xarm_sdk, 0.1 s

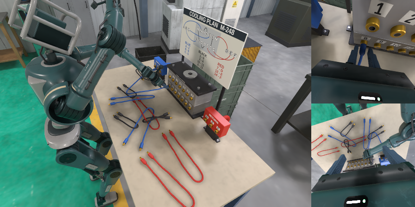R 347 64 486, 0 0 -100, 0 100 0, 110. L 647 63 67, 68 0 -73, 0 -100 0, 28. Base. Camera 140 -829 808, 32 67 -67, 90 -43 1
right.set_servo_cartesian([346.7, 64.1, 485.9, 180.0, 0.0, 180.0])
right.set_gripper_position(850)
left.set_servo_cartesian([646.6, 62.9, 66.9, -179.9, -43.0, -0.2])
left.set_gripper_position(220)
base.move(0.0, 0.0, 0.0)

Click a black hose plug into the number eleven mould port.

right.set_servo_cartesian([346.6, 64.2, 485.9, 180.0, 0.0, 180.0])
left.set_servo_cartesian([625.9, 63.3, 88.2, -180.0, -43.0, -0.2])
base.move(0.1, 0.0, 0.0)
